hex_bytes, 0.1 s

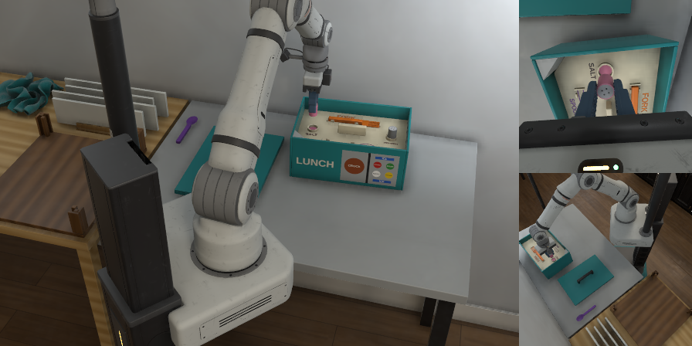R 139 1000 1581, 0 100 0, 22 0 97, 22. Base. Camera 1177, -1 62 79, 100 1 0

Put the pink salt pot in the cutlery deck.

7F77FC879800800800E27800800800
